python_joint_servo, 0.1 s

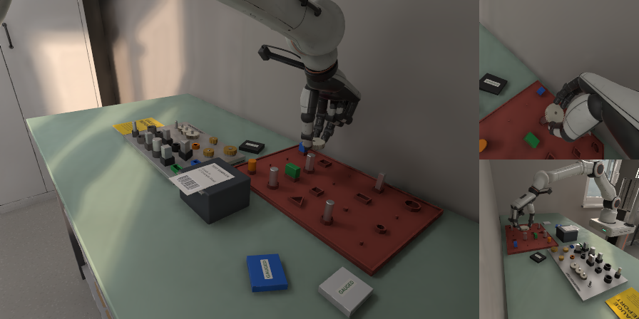R joints -3 44 64 -2 41 -24, 863 87 106, 0 0 -100, 98 20 0, 45, tips 21 32 177, 34 99 178, 9 98 178, -14 60 80, -31 60 73. Torso joints 479. Base. Camera 278 -320 394, 57 68 -46, 78 -63 3
arm.servo_j([-0.057, 0.764, 1.122, -0.032, 0.718, -0.423])
arm.gripper.move(0.045)
arm.move_thumb(0.021, 0.032, 0.177)
arm.move_index(0.034, 0.099, 0.178)
arm.move_middle(0.009, 0.098, 0.178)
arm.move_ring(-0.014, 0.060, 0.080)
arm.move_little(-0.031, 0.060, 0.073)
torso.move(0.479)
base.move(0.000, 0.000, 0.000)

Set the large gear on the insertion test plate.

arm.servo_j([-0.131, 0.728, 1.185, -0.070, 0.682, -0.329])
arm.gripper.move(0.030)
arm.move_thumb(0.023, 0.045, 0.174)
arm.move_index(0.033, 0.093, 0.177)
arm.move_middle(0.009, 0.092, 0.176)
arm.move_ring(-0.014, 0.061, 0.079)
